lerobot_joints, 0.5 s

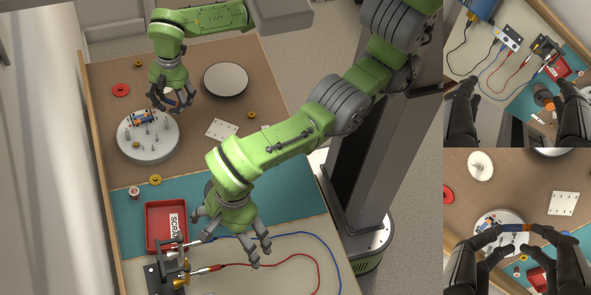R joints -18 -11 54 66 136 131 7, 482 -48 105, 5 8 -100, -82 57 1, 44, tips 18 -29 147, 18 31 147, -18 12 142, -18 -12 142. L joints 30 -9 94 32 108 162 -156, 455 414 271, 0 0 -100, 60 -80 0, 126, tips 18 74 147, 18 -74 147, -18 -74 147, -18 74 147. Torso joints 775. Base. Camera 616 910 1347, -15 -54 -83, -97 26 1
{"right_j1.pos": -18.1, "right_j2.pos": -11.5, "right_j3.pos": 54.2, "right_j4.pos": 65.5, "right_j5.pos": 136.4, "right_j6.pos": 130.7, "right_j7.pos": 6.8, "right_grip.pos": 35, "right_thumb_x.pos": 18.4, "right_thumb_y.pos": -28.9, "right_thumb_z.pos": 146.6, "right_index_x.pos": 18.4, "right_index_y.pos": 30.7, "right_index_z.pos": 146.7, "right_middle_x.pos": -18.4, "right_middle_y.pos": 11.7, "right_middle_z.pos": 142.1, "right_ring_x.pos": -18.4, "right_ring_y.pos": -11.9, "right_ring_z.pos": 142.4, "left_j1.pos": 30.2, "left_j2.pos": -9.1, "left_j3.pos": 94.2, "left_j4.pos": 32.5, "left_j5.pos": 107.7, "left_j6.pos": 162.1, "left_j7.pos": -156.0, "left_grip.pos": 100, "left_thumb_x.pos": 18.4, "left_thumb_y.pos": 74.0, "left_thumb_z.pos": 146.6, "left_index_x.pos": 18.4, "left_index_y.pos": -74.1, "left_index_z.pos": 146.5, "left_middle_x.pos": -18.4, "left_middle_y.pos": -74.1, "left_middle_z.pos": 146.5, "left_ring_x.pos": -18.4, "left_ring_y.pos": 74.1, "left_ring_z.pos": 146.5, "t1.pos": 774.6, "forward.pos": 0.0, "left.pos": 0.0, "turn_left.pos": 0.0}

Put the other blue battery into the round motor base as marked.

{"right_j1.pos": -11.6, "right_j2.pos": 6.3, "right_j3.pos": 49.6, "right_j4.pos": 42.3, "right_j5.pos": 144.7, "right_j6.pos": 120.6, "right_j7.pos": -34.2, "right_grip.pos": 23, "right_thumb_x.pos": 18.4, "right_thumb_y.pos": -15.8, "right_thumb_z.pos": 143.4, "right_index_x.pos": 18.4, "right_index_y.pos": 11.6, "right_index_z.pos": 142.2, "right_middle_x.pos": -18.4, "right_middle_y.pos": 11.6, "right_middle_z.pos": 142.1, "right_ring_x.pos": -18.4, "right_ring_y.pos": -11.9, "right_ring_z.pos": 142.0, "left_j1.pos": 30.3, "left_j2.pos": -9.3, "left_j3.pos": 94.3, "left_j4.pos": 32.6, "left_j5.pos": 107.8, "left_j6.pos": 162.1, "left_j7.pos": -156.0, "left_grip.pos": 100, "left_thumb_x.pos": 18.4, "left_thumb_y.pos": 74.0, "left_thumb_z.pos": 146.6, "left_index_x.pos": 18.4, "left_index_y.pos": -74.1, "left_index_z.pos": 146.5, "left_middle_x.pos": -18.4, "left_middle_y.pos": -74.1, "left_middle_z.pos": 146.5, "left_ring_x.pos": -18.4, "left_ring_y.pos": 74.1, "left_ring_z.pos": 146.5, "t1.pos": 775.2, "forward.pos": 0.1, "left.pos": 0.0, "turn_left.pos": 0.0}
